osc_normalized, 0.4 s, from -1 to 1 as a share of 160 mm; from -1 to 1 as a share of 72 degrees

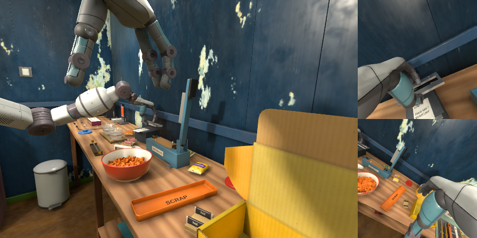R 577 -352 359, 0 0 -100, 100 0 0, 119, tips 21 -14 152, 30 130 154, 6 130 155. L 977 335 127, 19 -4 -98, -97 -14 -18, 35, tips 22 -31 152, 32 -78 152, 9 -95 156. Base. Camera 472 -652 345, 58 79 -18, 81 -59 2

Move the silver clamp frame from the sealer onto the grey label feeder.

[0.000, 0.000, 0.000, 0.000, 0.000, 0.000, -1.00, 0.000, 0.000, 0.000, 0.000, 0.000, 0.000, 0.000, 0.000, 0.000, 0.046, 0.210, -0.093, -0.003, -0.015, 0.014, 0.66, 0.000, 0.006, 0.006, 0.000, 0.000, 0.000, 0.000, 0.000, 0.000, 0.000, 0.000, 0.000]
